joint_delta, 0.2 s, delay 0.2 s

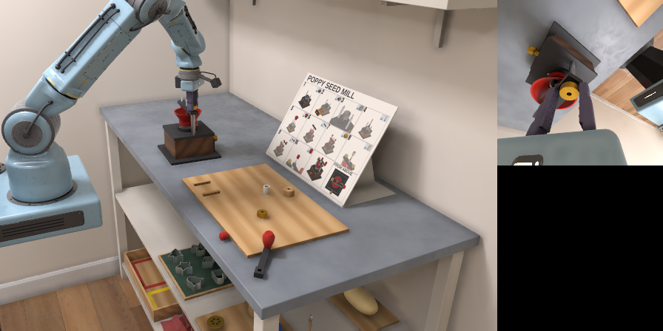R joints 16 41 54 104 -59 67 -103, 524 170 183, 0 -2 -100, -64 -76 1, 33. Torso joints 585. Camera 16 -1249 644, 41 82 -40, 90 -44 2

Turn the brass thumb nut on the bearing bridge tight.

R499505502494495505468467
